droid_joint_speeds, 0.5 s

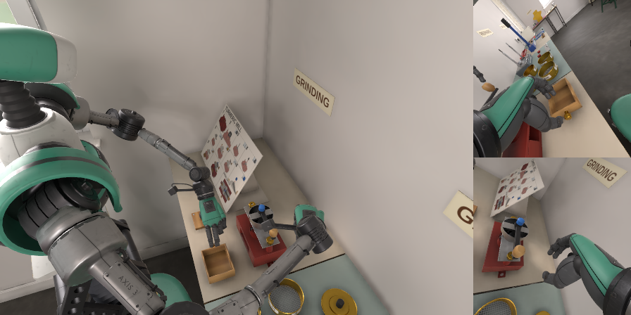R joints 30 66 -35 87 102 -49 -48, 510 -340 219, 12 12 -99, 69 70 17, 38, tips 15 20 124, 23 73 126, 6 73 125, -10 40 66, -21 39 60. L joints 52 19 -89 84 93 -41 -55, 323 -130 87, -4 -18 -98, 22 96 -18, 48, tips 15 -15 124, 24 -78 125, 7 -78 125, -10 -40 66, -22 -39 60. Torso joints 407. Base. Camera 95 -657 906, 42 65 -64, 83 -55 -2

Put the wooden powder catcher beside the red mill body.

[0.00, 0.00, 0.00, 0.00, 0.00, 0.00, 0.00, 0.61, 0.000, 0.000, 0.000, 0.000, 0.000, 0.000, 0.000, 0.000, 0.000, 0.000, 0.000, 0.000, 0.000, 0.000, 0.000, -0.03, -0.04, -0.02, -0.10, 0.07, 0.01, -0.15, 0.50, 0.000, 0.000, 0.000, 0.000, 0.000, 0.000, 0.000, 0.000, 0.000, 0.000, 0.000, 0.000, 0.000, 0.000, 0.000, -0.001, 0.000, 0.000, 0.000]
